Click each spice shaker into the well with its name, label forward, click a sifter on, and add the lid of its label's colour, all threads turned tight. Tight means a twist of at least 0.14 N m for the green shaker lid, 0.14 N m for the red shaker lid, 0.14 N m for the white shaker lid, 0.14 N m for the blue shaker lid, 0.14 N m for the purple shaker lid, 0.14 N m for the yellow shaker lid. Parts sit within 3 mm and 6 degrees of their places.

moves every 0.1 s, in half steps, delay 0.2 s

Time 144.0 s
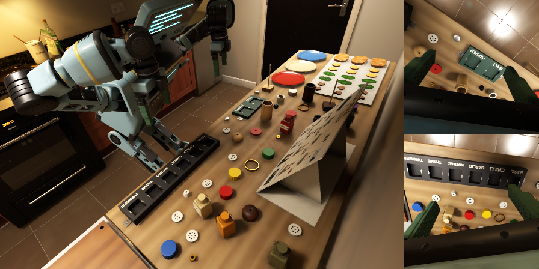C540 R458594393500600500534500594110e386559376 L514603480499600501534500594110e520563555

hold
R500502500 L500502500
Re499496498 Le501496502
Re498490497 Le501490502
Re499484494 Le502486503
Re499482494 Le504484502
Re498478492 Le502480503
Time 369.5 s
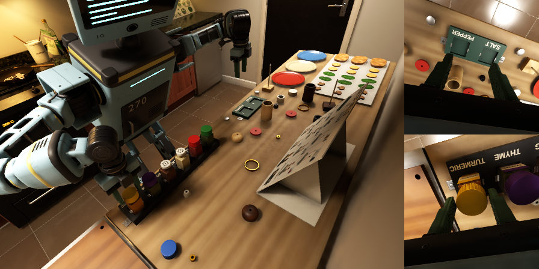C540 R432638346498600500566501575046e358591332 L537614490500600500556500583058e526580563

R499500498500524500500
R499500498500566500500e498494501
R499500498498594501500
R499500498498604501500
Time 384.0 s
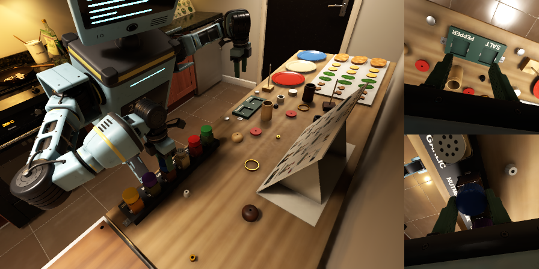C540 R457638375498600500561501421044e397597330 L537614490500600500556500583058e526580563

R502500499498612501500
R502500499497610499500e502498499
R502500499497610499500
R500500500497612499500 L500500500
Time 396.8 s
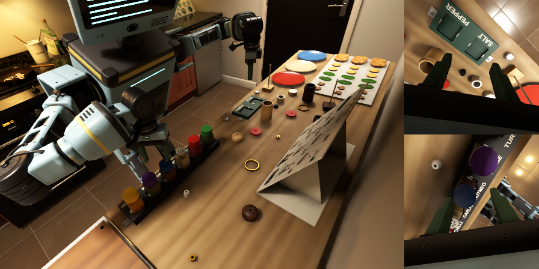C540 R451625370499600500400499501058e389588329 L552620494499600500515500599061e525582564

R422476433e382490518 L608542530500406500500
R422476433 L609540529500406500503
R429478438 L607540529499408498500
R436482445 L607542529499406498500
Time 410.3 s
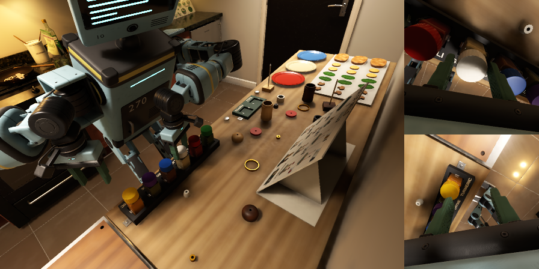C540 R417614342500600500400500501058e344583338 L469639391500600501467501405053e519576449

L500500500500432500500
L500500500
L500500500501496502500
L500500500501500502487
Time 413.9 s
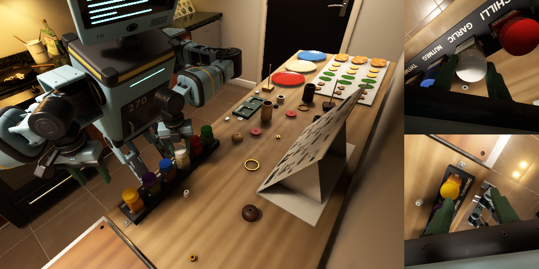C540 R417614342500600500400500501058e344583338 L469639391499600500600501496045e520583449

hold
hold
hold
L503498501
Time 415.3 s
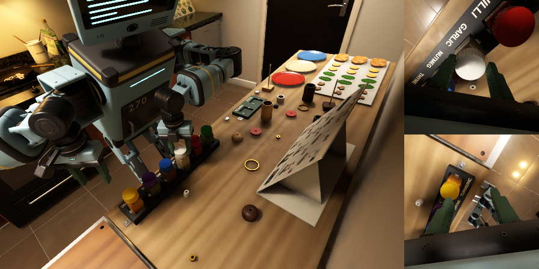C540 R417614342500600500400500501058e344583338 L469639391500600500600500491049e520582449

L500512500500500500500
L500512500
L500512500
L500512500
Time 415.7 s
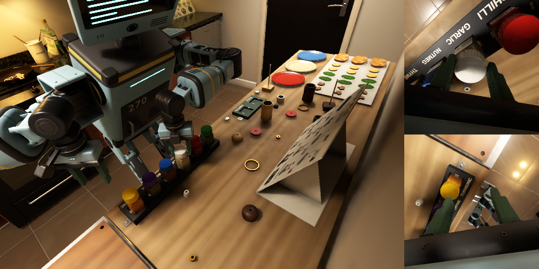C540 R417614342500600500400500501058e344583338 L469641391500600501600500499049e520583449

L500516500
L500522500
L500526500
L500530500
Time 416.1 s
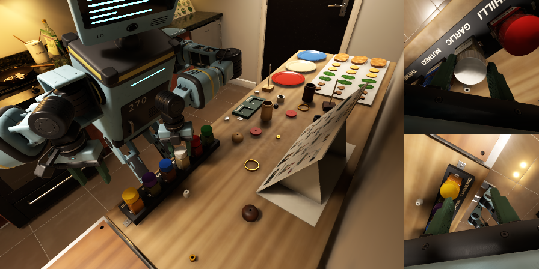C540 R417614342500600500400500501058e344583338 L469642391500600500600500499049e520583449

L500534500
L500540500
L501502497500500500500
hold
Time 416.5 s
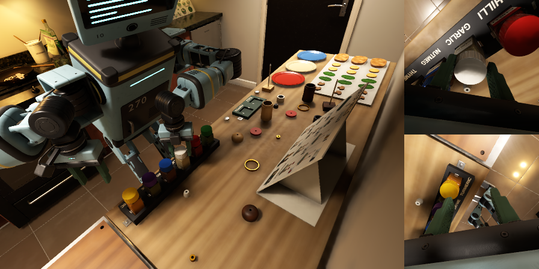C540 R417614343500600500400500501058e344583338 L469642391500600500600500499049e520584449

L499502498500500500500
hold
hold
hold
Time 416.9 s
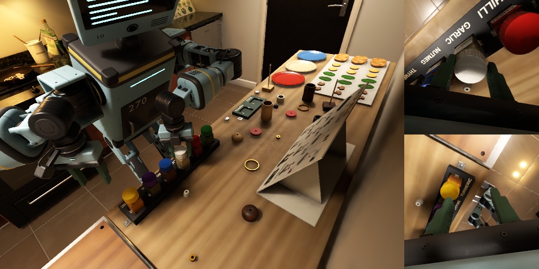C540 R417614342500600500400500501058e344583338 L469642390500600500600500499049e520584449

L499494503500500500509
L499488503
L500488500
hold
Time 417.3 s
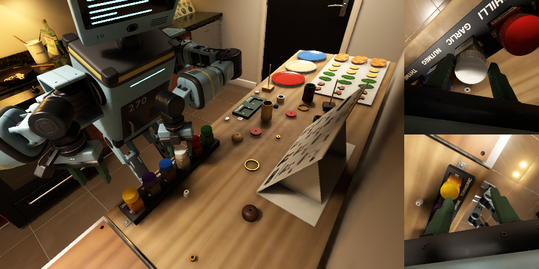C540 R417614342500600500400500501058e344583338 L469641391500600500600500499058e520584449

hold
hold
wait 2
L500480500
L503456505500500500503
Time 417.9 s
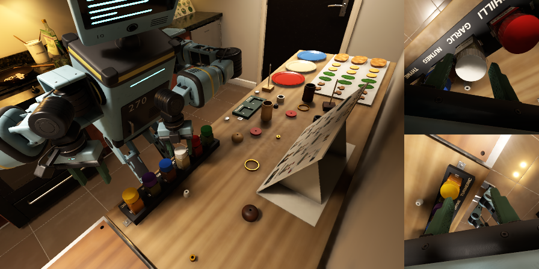C540 R417614342500600500400500501058e344583338 L469640391500600500600500499058e520583449

L516438526500494500500
L529434551500486500504
L543444574500480500500
L555460593501476502504
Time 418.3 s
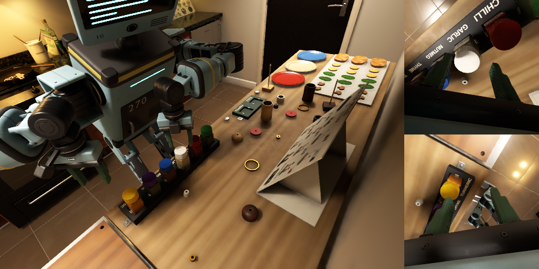C540 R417614342500600500400500501058e344583338 L471630395500600500600500503065e522578451

L560472602501474502500
L562476605502472499504e555484605
L561478603502472499500e548482613
L561478603503472501505
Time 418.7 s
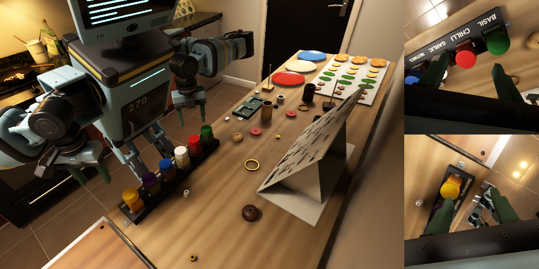C540 R417614342500600500400500501058e344583338 L483621415500600500598500521073e534574468

L560478606503472501500
L561478608500472500504
L562478605500472500500e511498641
L562478605503472501504e499500641
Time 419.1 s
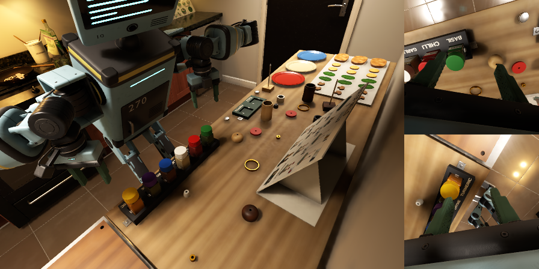C540 R417614342500600500400500501058e344583338 L497616437500600500591500541082e543571494

L562478605503472501500e484506639
L562478605502472499505e473512636
R500500500 L562478605502472499500e462516633
L562478605501470502504e450520629
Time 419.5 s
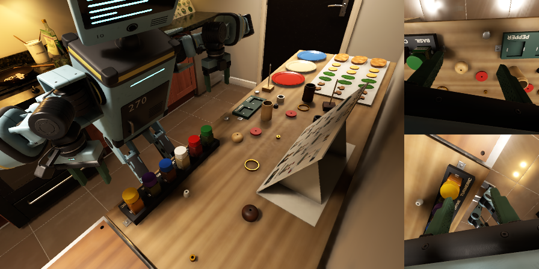C540 R417614342500600500400500501058e344583338 L510611460500600500580500559091e543572525

L562478605500470500500
L561478603502472499504
L557478594502476499500
L551482584503478501500
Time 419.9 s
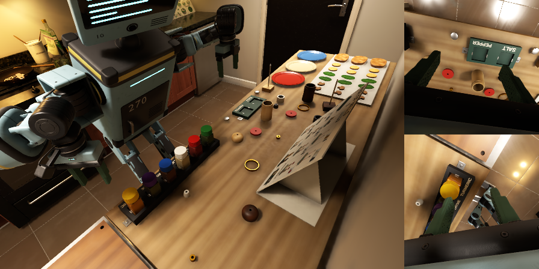C540 R417614342500600500400500501058e344583338 L524606483500600499566500575099e533576553

L540486565503482501500
L528490546500488500500
L516496523500494500500
hold
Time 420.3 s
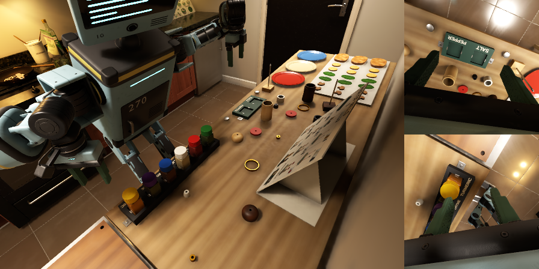C540 R417614342500600500400500501058e344583338 L533602499500600500554500584099e522580567

L500500500
hold
hold
hold
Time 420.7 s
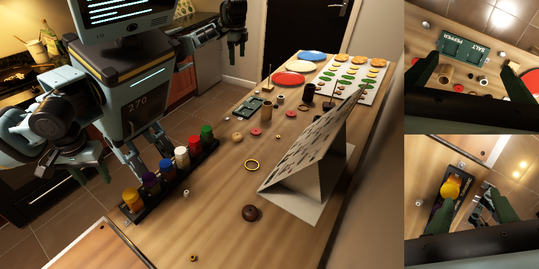C540 R417614342500600500400500501058e344583338 L535602501500600500552500585099e521581569

hold
hold
hold
hold
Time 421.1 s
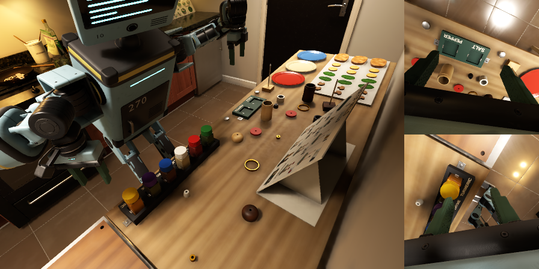C540 R417614342500600500400500501058e344583338 L535602501500600500552500585099e521581569

hold
hold
hold
hold
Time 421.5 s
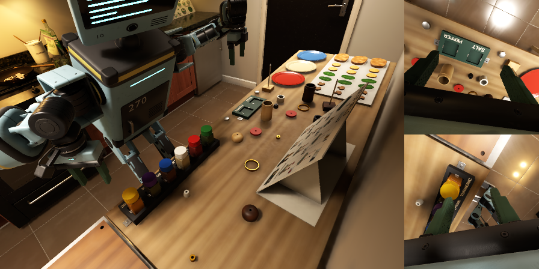C540 R417614342500600500400500501058e344583338 L535602501500600500552500585099e521581569

done
